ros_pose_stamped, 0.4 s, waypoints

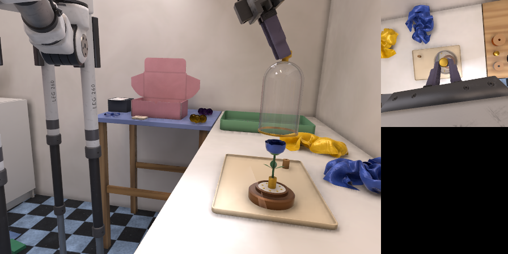R 798 98 300, 41 23 -88, 50 -87 0, 20. Camera 954 -413 263, -56 80 -21, 82 58 3
pose: {position: {x: 0.7976, y: 0.0979, z: 0.3000}, orientation: {x: -0.938, y: -0.250, z: -0.234, w: 0.061}}
gripper: {position: 0.0204}

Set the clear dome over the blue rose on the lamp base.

pose: {position: {x: 0.7974, y: 0.0980, z: 0.2389}, orientation: {x: -0.938, y: -0.250, z: -0.233, w: 0.061}}
gripper: {position: 0.0005}
